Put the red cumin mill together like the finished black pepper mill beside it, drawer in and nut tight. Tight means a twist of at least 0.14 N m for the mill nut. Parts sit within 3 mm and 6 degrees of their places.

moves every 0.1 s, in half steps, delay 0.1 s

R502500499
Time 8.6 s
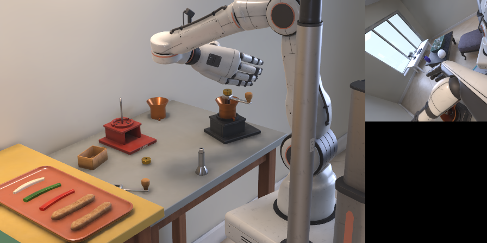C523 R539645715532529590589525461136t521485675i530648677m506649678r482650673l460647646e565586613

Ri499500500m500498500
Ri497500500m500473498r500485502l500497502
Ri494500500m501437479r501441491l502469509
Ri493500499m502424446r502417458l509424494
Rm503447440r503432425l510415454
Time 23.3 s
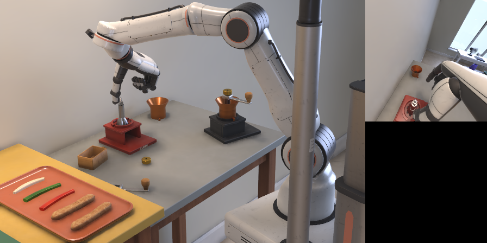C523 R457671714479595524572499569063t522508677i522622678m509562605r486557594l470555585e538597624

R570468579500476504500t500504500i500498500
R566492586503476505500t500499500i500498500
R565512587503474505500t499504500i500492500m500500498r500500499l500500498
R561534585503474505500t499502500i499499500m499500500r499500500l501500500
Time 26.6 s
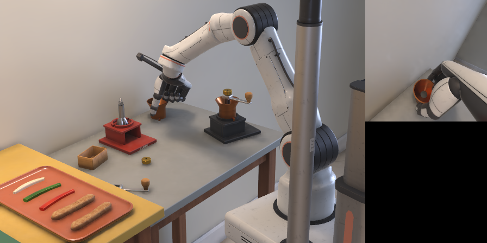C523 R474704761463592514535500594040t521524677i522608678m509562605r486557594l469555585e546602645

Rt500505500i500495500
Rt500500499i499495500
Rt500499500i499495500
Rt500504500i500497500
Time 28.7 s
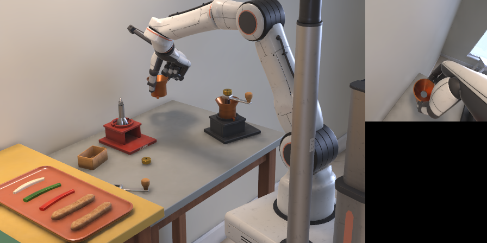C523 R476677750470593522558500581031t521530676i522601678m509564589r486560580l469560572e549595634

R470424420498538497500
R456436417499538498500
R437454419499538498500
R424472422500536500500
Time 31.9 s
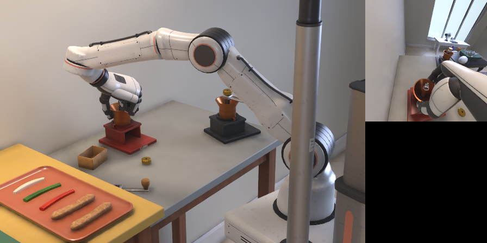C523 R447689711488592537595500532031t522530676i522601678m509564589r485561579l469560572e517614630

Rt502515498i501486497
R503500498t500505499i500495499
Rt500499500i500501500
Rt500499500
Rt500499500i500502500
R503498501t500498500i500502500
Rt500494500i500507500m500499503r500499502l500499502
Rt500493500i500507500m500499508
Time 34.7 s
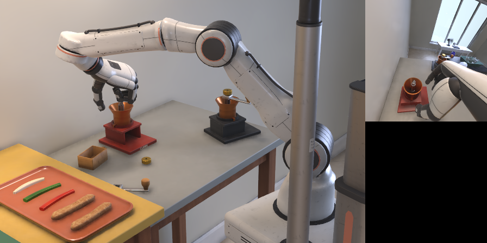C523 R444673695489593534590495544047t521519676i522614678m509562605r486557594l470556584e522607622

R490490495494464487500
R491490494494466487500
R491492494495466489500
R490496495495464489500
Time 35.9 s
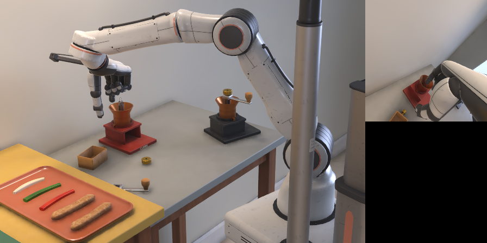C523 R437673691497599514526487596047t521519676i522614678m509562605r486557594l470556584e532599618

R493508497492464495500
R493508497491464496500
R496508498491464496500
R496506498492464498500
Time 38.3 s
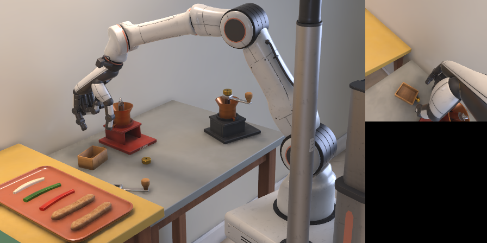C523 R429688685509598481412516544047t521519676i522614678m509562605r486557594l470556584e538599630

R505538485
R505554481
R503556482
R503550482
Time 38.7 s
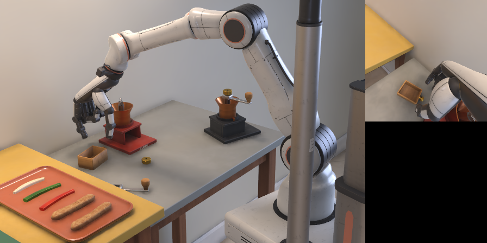C523 R429696683509598481412516544047t521519676i522614678m509562605r486557594l470556584e537599630

R500538481
R500526484
R501520486
R502510492
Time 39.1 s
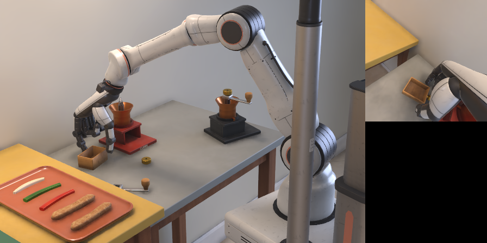C523 R428704680509598481412516544047t521519676i522614678m509562605r486557594l470556584e536600630

hold
hold
R501496502t500503500i500497500
Rt500506500i500495500
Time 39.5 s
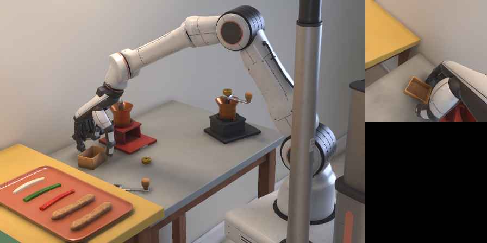C523 R428707678509598481412516544047t521519676i522614678m509562605r486557594l470556584e536600630

hold
Rt500505500i500495500
Ri500496500
Rt500503500i500496500
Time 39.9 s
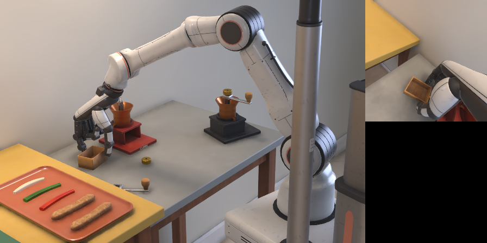C523 R428706678509598481412516544038t521526676i522607678m509562605r486557594l470556584e536600630

Rt500504500i499496500
Ri499496500
Rt500499500i499500500
Rt501506499i501494499m500500499r500501499l500500499
Rt501514498i502486498m500500495r500500496l500500496
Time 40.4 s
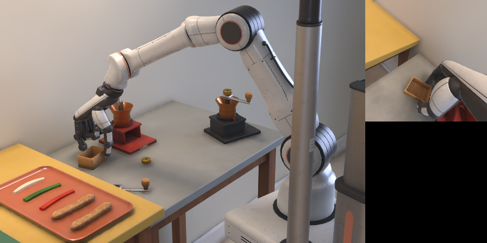C523 R428706678508598481412516544034t521527676i521605678m509562605r486557594l470556584e536600630

Rt502520497i503480496r500500496l501501496
Rt501519497m500500495r500500496l501501496
Rt501520497i502480496m500500496r500500496l501501497
Rm500500496r500501496l501501497
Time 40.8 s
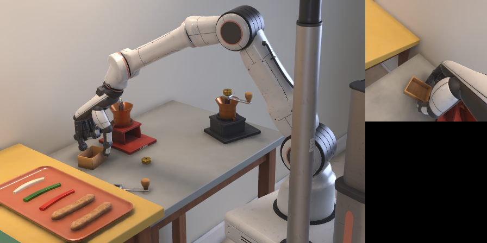C523 R428706678508598481412516544031t521530676i522603678m509562599r486557589l470557580e536600630

Rt501519496m500500496r500501496l500501497
R504494500m500500496r500501496l500501497
R509474495498502501500m500500496r500501496l500501497
R514454492500506500500m500500496r499501496l500501497
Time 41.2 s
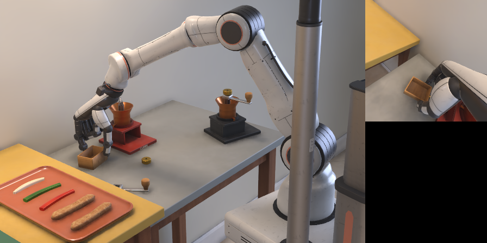C523 R428706678508598481412516544031t521530676i521603678m509562594r486558584l470558575e536600630

R519448486503516501500
R525458480504528500500m500502498r499502498l500501498
R527464479506536499500
R529466478506536499500
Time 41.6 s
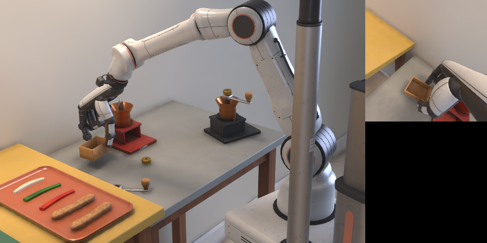C523 R432697675505598481418515555031t521530676i521603678m509563590r486559580l469559573e542595624

R530468480505536497500m500500499r500502499
R531470478505536497500
R534470479505536497500
R535472481503536498500
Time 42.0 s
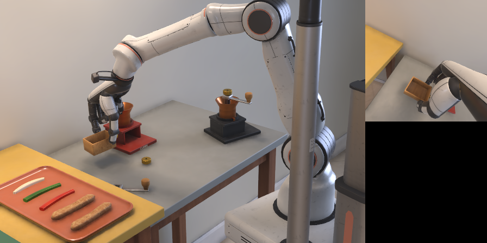C523 R437691671500599484436513576031t521530676i521603678m509564589r486561579l469560572e550590617

R535474481503536498500
R536476483503536498500
R539476488503536501500
R541480491503536501500
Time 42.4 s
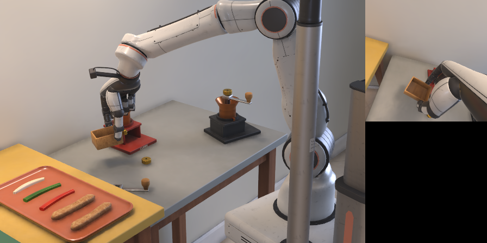C523 R445685667495599487463511592031t521530676i521603678m509564589r486561579l469560572e557588612

R544484495502536499500
R545490501501536497500
R544496511500536500500
R541506517500536500500
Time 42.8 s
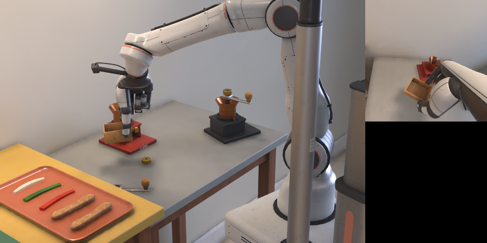C523 R453682666490599489485509598031t521530676i521603678m509564589r486561579l469560572e563586609

R538512524498536501500
R532514530498536501500
R526518531498536501500
R522520531498538501500
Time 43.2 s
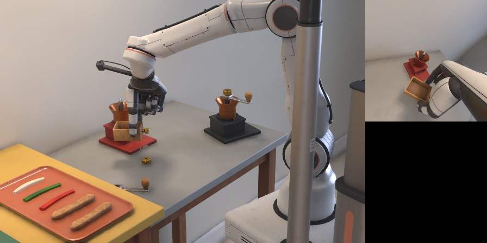C523 R461685672485599492515511598031t521530676i521603678m509564589r486561579l469560572e563586609

R521522534498536501500
R521524534498536501500
R517524532497536502500
R514524531498536504500
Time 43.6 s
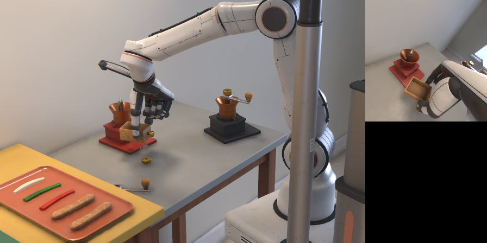C523 R465690679481598494542513590031t521530676i521603678m509564589r486561579l469560572e557588612

R515526533498536504500
R515528536496534505500
R512530539498522504500
R511532538500512500500
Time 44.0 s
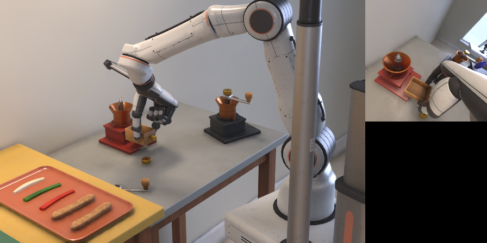C523 R467696687477597496563518576031t521530676i521603678m509564589r486561579l469560572e551590617

R507522524
hold
hold
hold
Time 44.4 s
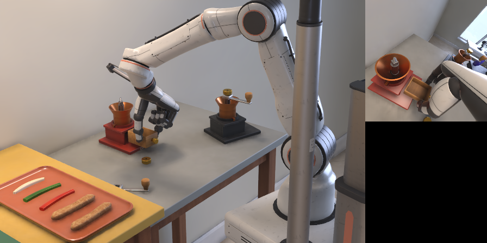C523 R468700692477597497565518574031t521530676i521603678m509564589r486561579l469560572e548592620

R500506500
R498514504502500499500
R491512508
R487504513
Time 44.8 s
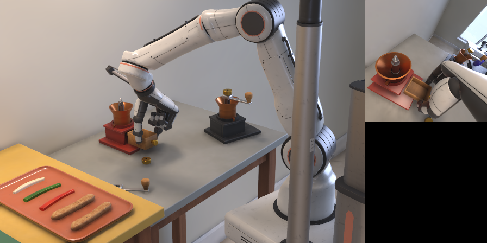C523 R467702692477597498565517574031t521530676i521603678m509564589r486561579l469560572e547592620

R479500520
R475498525500500500500
R472500527
R473500526
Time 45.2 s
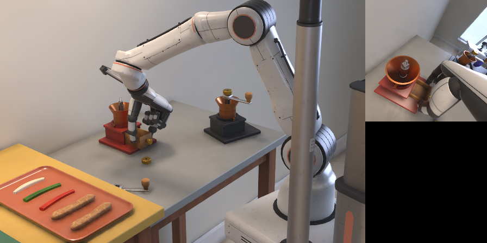C523 R462703697478598498566516574031t521530676i521603678m509564589r486561579l469560572e542595623

R480498521
R486498516
hold
hold
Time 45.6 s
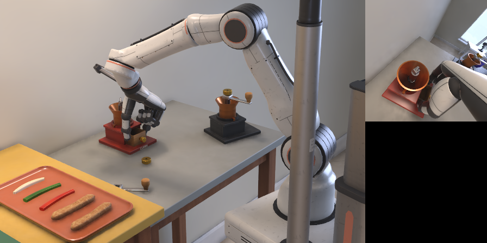C523 R458703701478598498566516574032t521530676i521603678m509564589r486561579l469560572e537598626

R502498499
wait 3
Rt500510498i501490498
Rt500499500i500499500
Ri500501500
Rt500499500i500501500
Rt500499500i500502500
Rt500498500i500502500
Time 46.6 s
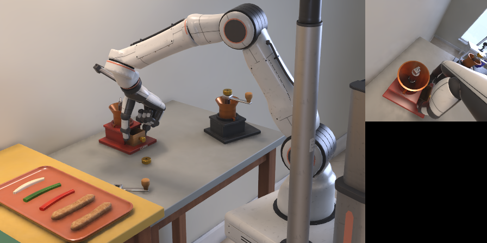C523 R457703701478597498565516574034t521528676i521605678m509564589r486561579l469560572e537598626

Rt500494500i500506500m500499506r500498505l501498504
Rt500495500i500504500m500499508l500498504
Rm500499508r500497509l501497508
Rm500500509r500499506l500499505
R503498501m500500508r500500505l500500504
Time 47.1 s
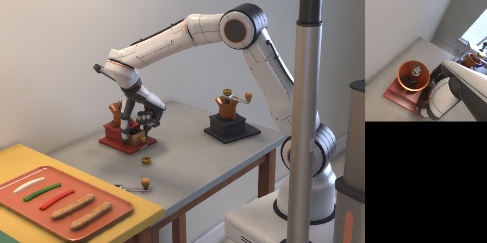C523 R457703701478597498565516574042t521523676i521610678m509562596r486559584l469558576e537598626

Rm500500506r500500503l501500502
Rr500500503l501500502
Rr500500503l501500502
Rr500499502l500500502
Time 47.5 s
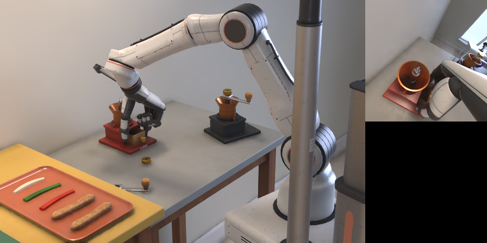C523 R457703701478597498565516574042t521523676i521610678m509562605r486558591l469556582e537598626

R513498490r500499502l500499502
R531498474
R542496458l501499501
R538496447
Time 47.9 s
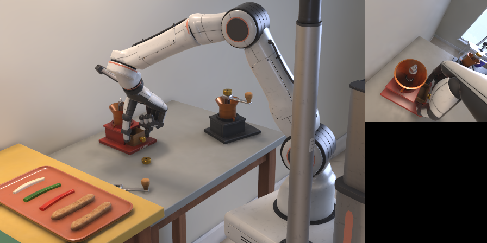C523 R460703698478597498565517574042t521523676i521610678m509562605r486557594l469556584e540596625

R515496444
R488496449
R472496466
R470498490
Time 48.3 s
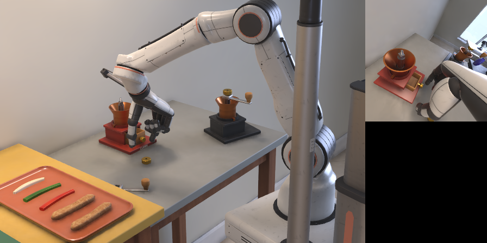C523 R464703688477597498565517574042t521523676i521610678m509562605r486557594l470555585e545593619

R474500511
R471498525
R472498527
R480498521
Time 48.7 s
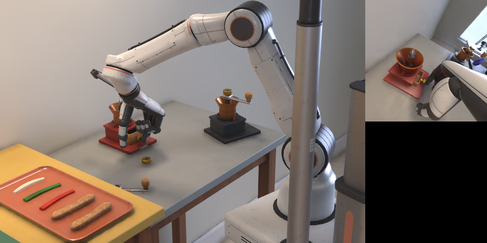C523 R456702688478598498566516574042t521523676i521610678m509562605r486557594l470555585e539596621

R488498512
R496498505
hold
hold
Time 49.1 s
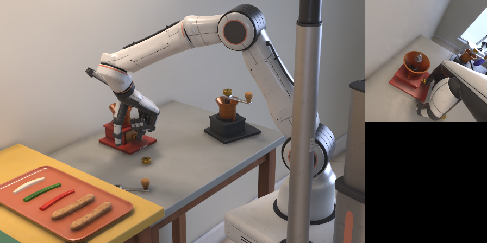C523 R453703691478598498566516574042t521523676i521611678m509562605r486557594l470555585e536598623

Ri501499500
R507488496
R513470490
R514450489
R510434494
